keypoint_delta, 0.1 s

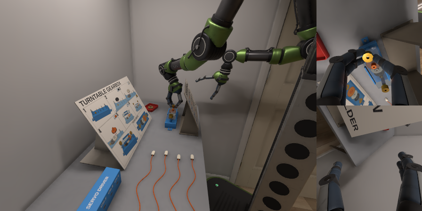R 311 271 921, -63 71 31, -63 -71 32, 126, tips 0 -75 146, 12 74 147, -12 74 147. L 105 362 852, 1 100 0, 75 0 -66, 15, tips 0 15 145, 12 -18 146, -12 -16 146. Base. Camera 443, 0 39 92, 100 -1 0

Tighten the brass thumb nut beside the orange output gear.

R500500500t500500500 L501500501510499508489499492t500503500i500499500m500498500 B500500500
